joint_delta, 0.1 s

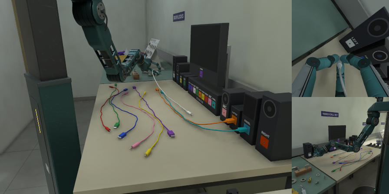R joints -32 28 84 -1 -55 103, 657 250 925, 81 -24 -53, -14 -97 22, 5, tips 0 -12 152, 7 4 152, -11 6 150. Torso joints 645. Base. Camera -306 -849 1210, 58 75 -30, 79 -62 -3

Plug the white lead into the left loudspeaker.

R471515434370550540495t498513494i490499496m519485486 B500500500
